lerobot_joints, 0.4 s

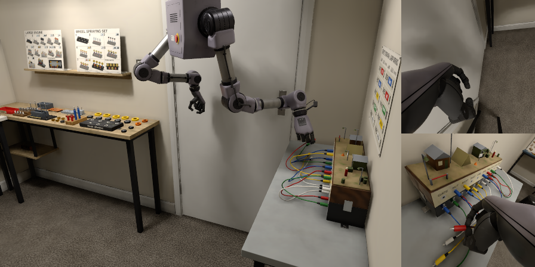R joints 8 -3 80 -32 -88 123, 462 -339 105, 33 7 -94, -42 -88 -21, 0, tips 14 38 108, 21 52 110, 5 45 64, -12 42 57, -28 40 52. L joints -52 2 136 0 -76 0, 89 279 137, -48 3 -87, -87 2 48, 11, tips 15 -28 108, 22 -64 110, 5 -44 74, -11 -40 66, -27 -38 59. Torso joints 792. Base. Camera -460 -1351 646, 32 88 -35, 94 -35 -3
{"right_j1.pos": 8.3, "right_j2.pos": -3.3, "right_j3.pos": 79.5, "right_j4.pos": -31.6, "right_j5.pos": -87.9, "right_j6.pos": 123.5, "right_grip.pos": 0, "right_thumb_x.pos": 14.2, "right_thumb_y.pos": 37.9, "right_thumb_z.pos": 108.2, "right_index_x.pos": 21.3, "right_index_y.pos": 52.3, "right_index_z.pos": 109.9, "right_middle_x.pos": 5.0, "right_middle_y.pos": 44.8, "right_middle_z.pos": 63.9, "right_ring_x.pos": -11.7, "right_ring_y.pos": 42.2, "right_ring_z.pos": 56.9, "right_little_x.pos": -27.7, "right_little_y.pos": 39.9, "right_little_z.pos": 51.9, "left_j1.pos": -52.2, "left_j2.pos": 2.1, "left_j3.pos": 136.3, "left_j4.pos": 0.3, "left_j5.pos": -76.0, "left_j6.pos": -0.2, "left_grip.pos": 11, "left_thumb_x.pos": 15.4, "left_thumb_y.pos": -28.5, "left_thumb_z.pos": 108.5, "left_index_x.pos": 22.5, "left_index_y.pos": -64.3, "left_index_z.pos": 109.7, "left_middle_x.pos": 5.0, "left_middle_y.pos": -43.8, "left_middle_z.pos": 74.0, "left_ring_x.pos": -11.3, "left_ring_y.pos": -39.8, "left_ring_z.pos": 65.9, "left_little_x.pos": -27.0, "left_little_y.pos": -37.6, "left_little_z.pos": 59.3, "t1.pos": 792.1, "forward.pos": 0.0, "left.pos": 0.0, "turn_left.pos": 0.0}

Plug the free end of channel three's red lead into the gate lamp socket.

{"right_j1.pos": 8.4, "right_j2.pos": -3.4, "right_j3.pos": 79.4, "right_j4.pos": -31.8, "right_j5.pos": -87.9, "right_j6.pos": 123.6, "right_grip.pos": 0, "right_thumb_x.pos": 16.0, "right_thumb_y.pos": 41.8, "right_thumb_z.pos": 106.9, "right_index_x.pos": 21.3, "right_index_y.pos": 47.3, "right_index_z.pos": 106.9, "right_middle_x.pos": 5.0, "right_middle_y.pos": 44.3, "right_middle_z.pos": 63.1, "right_ring_x.pos": -11.8, "right_ring_y.pos": 42.1, "right_ring_z.pos": 57.0, "right_little_x.pos": -27.2, "right_little_y.pos": 39.0, "right_little_z.pos": 51.6, "left_j1.pos": -52.4, "left_j2.pos": 2.4, "left_j3.pos": 136.3, "left_j4.pos": 0.5, "left_j5.pos": -75.8, "left_j6.pos": 0.1, "left_grip.pos": 11, "left_thumb_x.pos": 14.7, "left_thumb_y.pos": -28.2, "left_thumb_z.pos": 108.1, "left_index_x.pos": 22.6, "left_index_y.pos": -64.1, "left_index_z.pos": 109.7, "left_middle_x.pos": 5.0, "left_middle_y.pos": -43.7, "left_middle_z.pos": 73.4, "left_ring_x.pos": -11.5, "left_ring_y.pos": -40.4, "left_ring_z.pos": 65.2, "left_little_x.pos": -27.2, "left_little_y.pos": -37.9, "left_little_z.pos": 59.2, "t1.pos": 792.1, "forward.pos": 7.4, "left.pos": -10.0, "turn_left.pos": -3.9}
